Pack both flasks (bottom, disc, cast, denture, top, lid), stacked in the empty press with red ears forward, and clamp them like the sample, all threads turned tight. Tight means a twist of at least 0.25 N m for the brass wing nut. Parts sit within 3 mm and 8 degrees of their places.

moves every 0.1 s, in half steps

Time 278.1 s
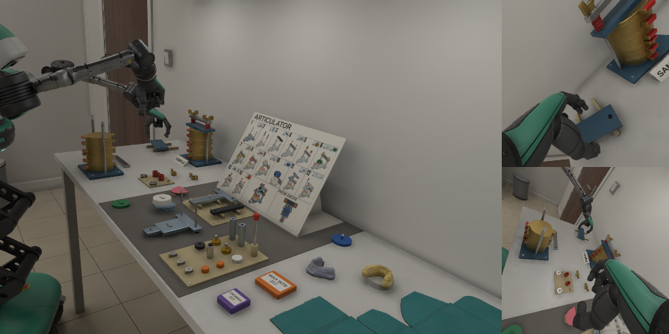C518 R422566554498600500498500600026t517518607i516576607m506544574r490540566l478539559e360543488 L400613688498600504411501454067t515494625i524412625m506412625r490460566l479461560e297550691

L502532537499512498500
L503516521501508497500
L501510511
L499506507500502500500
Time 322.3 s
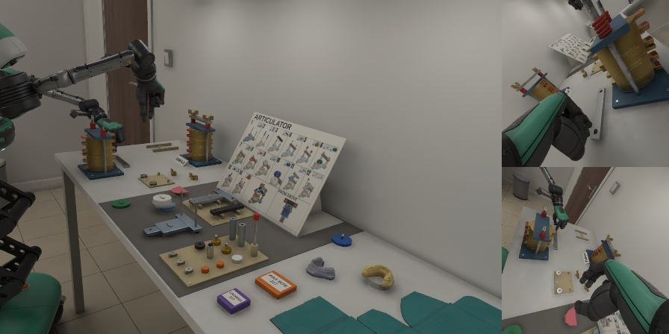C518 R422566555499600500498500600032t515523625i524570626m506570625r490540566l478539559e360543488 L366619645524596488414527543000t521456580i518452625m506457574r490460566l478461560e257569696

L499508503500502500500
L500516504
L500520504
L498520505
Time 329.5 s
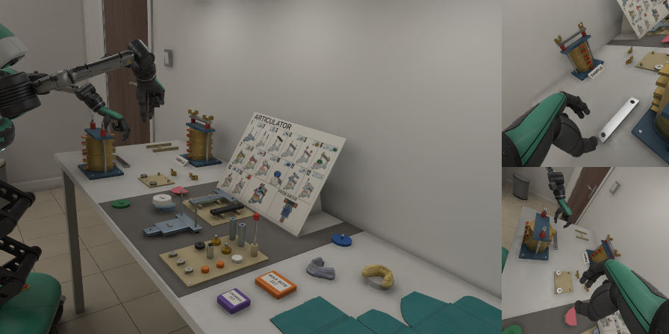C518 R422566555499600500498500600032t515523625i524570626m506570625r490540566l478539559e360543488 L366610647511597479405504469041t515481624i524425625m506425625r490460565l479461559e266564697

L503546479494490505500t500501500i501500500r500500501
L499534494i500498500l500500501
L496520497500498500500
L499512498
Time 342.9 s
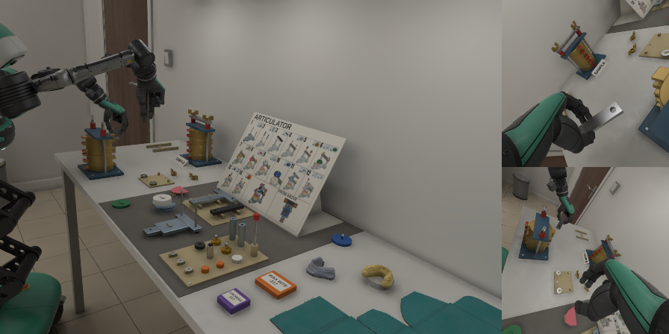C518 R422566555499600500498500600032t515523625i524570626m506570625r490540566l478539559e360542488 L367598646499600504405501469019t515472624i524438625m507438625r490458556l478458551e280559696

L498410445500488500500
L500410445500488500500
L498414441500488500500
L498418432500486500500e567438463
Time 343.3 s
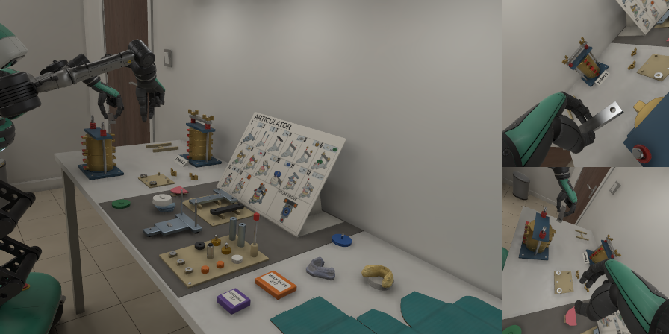C518 R422566555499600500498500600032t515523625i524570626m506570625r490540566l478539559e360543488 L366580634499600504408501460019t515472624i524438625m507438625r490458556l478458551e294550692

L498430423500484500500
L497446412500482500500
L495466404500480500500e571436432
L495486402500480500500e556422419
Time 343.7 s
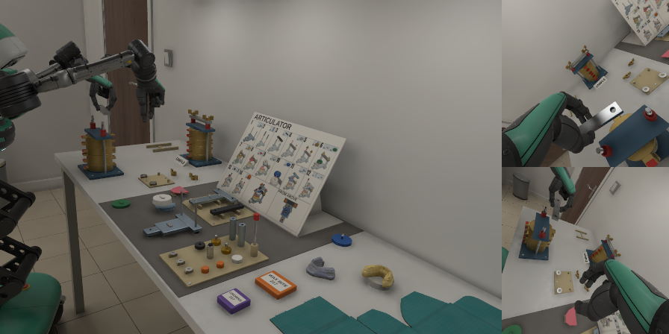C518 R422566555499600500498500600032t515523625i524570626m506570625r490540566l478539559e360543488 L366571617499600504414501450019t515472624i524438625m507438625r490458556l478458551e309536680

L496498415500482500500e535424425
L497504439500488500500e516440441
L497508466499492498500e507464463
L499510485e505486482
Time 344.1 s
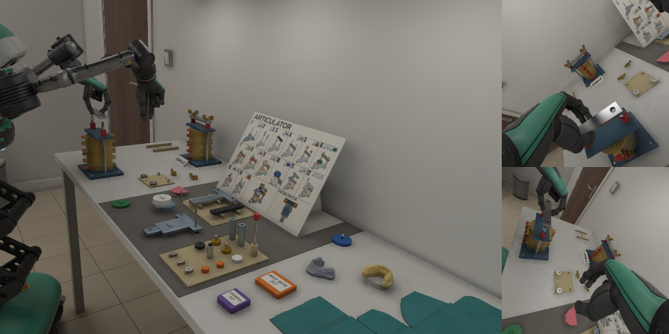C518 R422566554499600500498500600032t515523625i524570626m506570625r490540566l478539559e360543488 L365572603499600504419502441019t515472624i524438625m507438625r490458556l478458551e314524667

L499508494500498500500
L498506496
L499502498
hold
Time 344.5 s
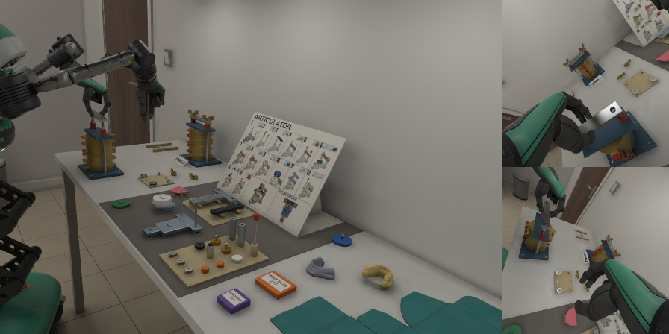C518 R422566554498600500498500600032t515523625i524570626m506570625r490540566l478539559e360543488 L365574603499600504420501440019t515472624i524438625m507438625r490458556l478458551e315523666

hold
L500498500
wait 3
L498500501497500499500
hold
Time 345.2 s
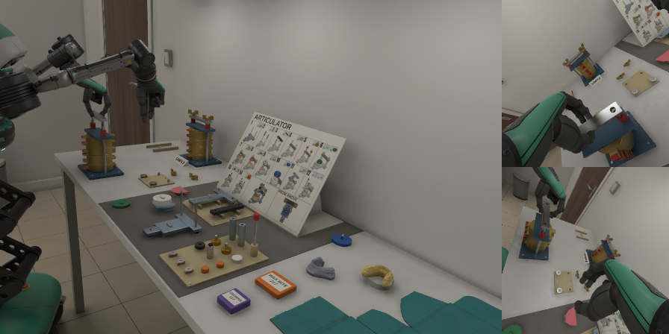C518 R422566554499600500498500600032t515523625i524570626m506570625r490540566l478539559e360543488 L365574603499600503420501441019t515472624i524438625m507438625r490458556l478458551e315523666

L500504500
L500506500
L500508500
L498508501
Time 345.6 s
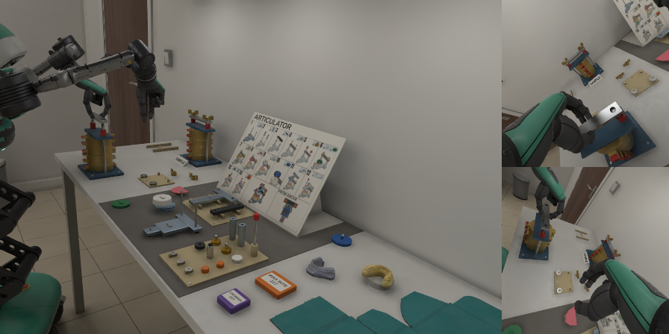C518 R422566555499600500498500600032t515523625i524570626m506570625r490540566l478539559e360543488 L366575603499600503420501441019t515472624i524438625m507438625r490458556l478458551e315524667

L498506501
L498504501
L499502498498500501500
hold
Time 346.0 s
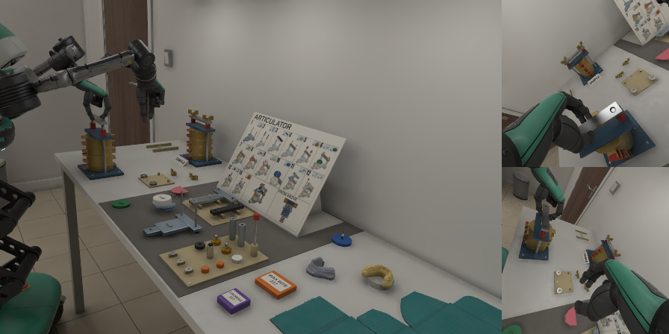C518 R422566555499600500498500600032t515523625i524570626m506570625r490540566l478539559e360543488 L365577603499600502420500440019t515472624i524438625m507438625r490458556l478458551e316525667

hold
hold
L498502501
L498510501
L500516500
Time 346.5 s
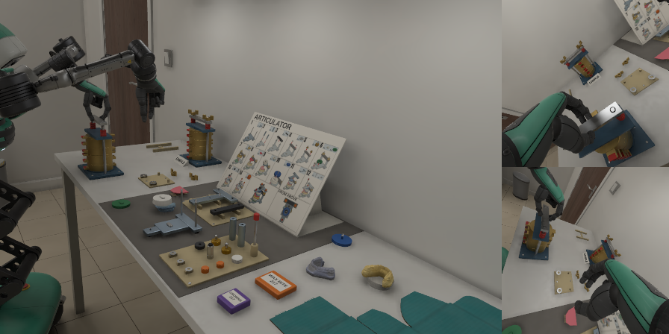C518 R422566555499600500498500600032t515523625i524570626m506570625r490540566l478539559e360543488 L365578603499600502420500440019t515472624i524438625m507438625r490458556l478458551e316525667

L500518500
L500514500
L497510499
L497506499
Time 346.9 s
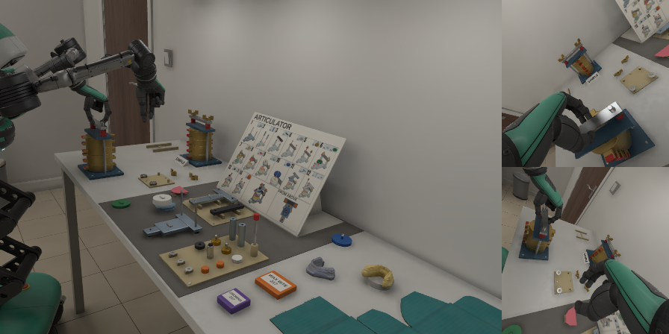C518 R422566555499600500498500600032t515523625i524570626m506570625r490540566l478539559e360543488 L366582603499600502420500440019t515472624i524438625m507438625r490458556l478458551e317527667

L498504501
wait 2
L500502500t501488497i499506498m499506498
Lt500496499i500502499m500502499
Lt500501500i500499500m500499500
Lt500501500i500498500
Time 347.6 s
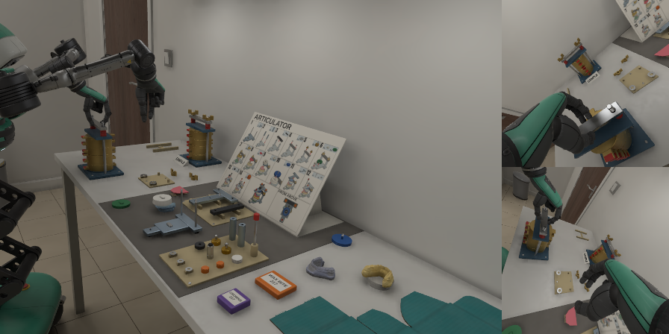C518 R422566555499600500498500600032t515523625i524570626m506570625r490540566l478539559e360543488 L365582603499600502420500440022t515474624i524437625m507437625r490458556l478458551e317527667

Lt500502500i500498500m500498500
Lt500502500i500497500m500497500
Lt500505500i500494500m500493500r500501501l500501501
Li500493500m500492500r500503503
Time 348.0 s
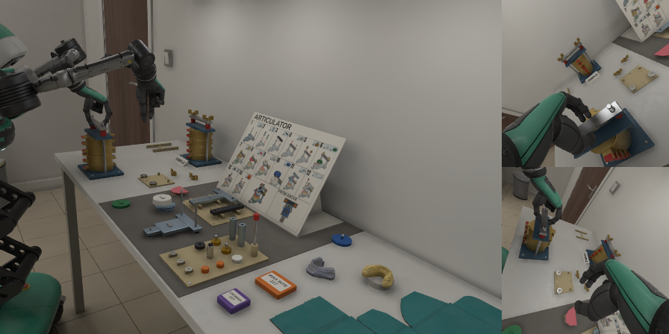C518 R422566555499600500498500600032t515523625i524570626m506570625r490540566l478539559e360543488 L365583603499600502420500440030t515477624i524432625m507432625r490458557l478459551e317527667

Lr500502506l501502505
Lt500501500l501501504
hold
L497494499r500500502l501501503
